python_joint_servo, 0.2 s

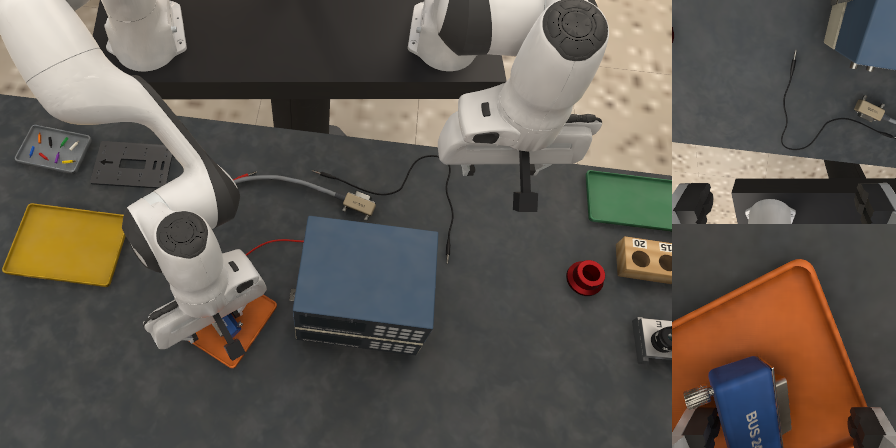R joints -8 53 31 85 -38 43 7, 765 -142 28, 15 1 -99, 52 -85 7, 72. L joints 6 1 0 112 0 67 5, 619 309 304, 0 0 -100, 0 -100 0, 80. Camera 1071 33 1046, -44 4 -90, 3 100 3
right.servo_j([-0.132, 0.920, 0.548, 1.492, -0.671, 0.758, 0.116])
right.gripper.move(0.072)
left.servo_j([0.097, 0.017, -0.005, 1.961, 0.000, 1.163, 0.090])
left.gripper.move(0.080)

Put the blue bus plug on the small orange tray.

right.servo_j([-0.146, 0.873, 0.567, 1.507, -0.647, 0.788, 0.103])
